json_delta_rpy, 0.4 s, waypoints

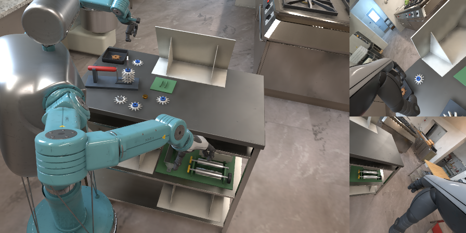R 386 -442 197, 0 0 -100, 100 0 0, 96, tips 15 -12 123, 21 106 124, 4 106 125. L 499 361 216, -2 -5 -100, -66 -75 5, 34, tips 15 -13 109, 15 -80 110, 6 -44 75. Base. Camera 2 -919 904, 40 64 -66, 88 -46 9

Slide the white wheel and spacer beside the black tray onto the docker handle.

{"right": {"position": {"x": 0.0, "y": -0.1, "z": 0.0}}, "left": {"position": {"x": 51.3, "y": 74.7, "z": -42.4}, "rotation": {"roll": 1.6, "pitch": -0.3, "yaw": 0.0}, "index": {"index_x": -0.4, "index_y": -0.3, "index_z": 0.1}, "middle": {"middle_x": 0.0, "middle_y": -0.1, "middle_z": 0.4}}, "base": {"forward": -0.2, "left": 0.1, "turn_left": 0.0}}
